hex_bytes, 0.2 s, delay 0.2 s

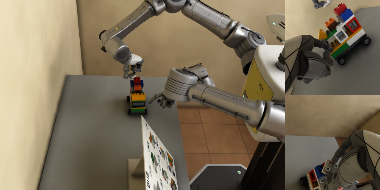R -2 902 1160, 0 100 1, 66 -1 75, 13, tips 16 31 123, 18 71 124, 7 49 67, -11 47 60. L 157 1021 1066, -34 94 -3, 94 34 -2, 0, tips 27 -85 102, 31 -118 131, 5 -44 70, -11 -41 63. Base. Camera 1076, 4 66 75, 100 -6 0

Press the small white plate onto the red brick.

7D28368018077FF63CFFF800800800800800800800800800800800800800800800800800800FFF800800800800800800800800800800800800800800800
